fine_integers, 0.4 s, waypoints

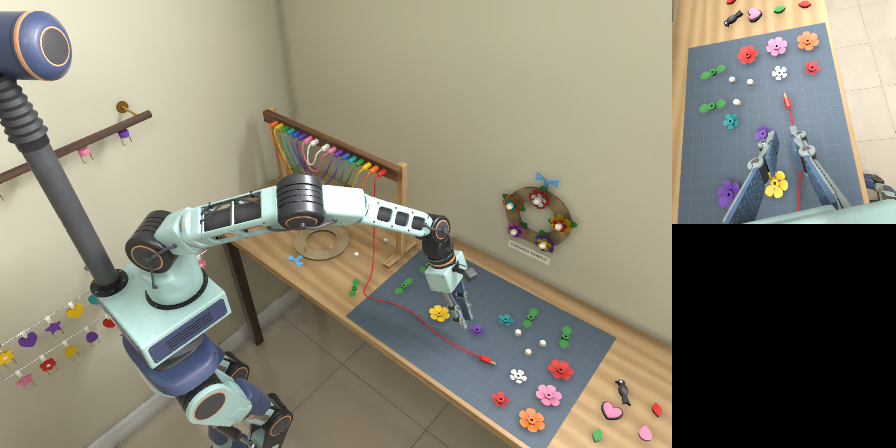R 531 -492 107, 7 -37 -93, -99 -16 -1, 21. Base. Camera -214 -886 1123, 50 58 -65, 71 -70 -7
53056,-49165,10651,21847,-18565,4356,2105,0,0,0

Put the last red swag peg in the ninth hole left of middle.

53030,-49113,10656,21843,-18561,4361,2104,70,-2501,10
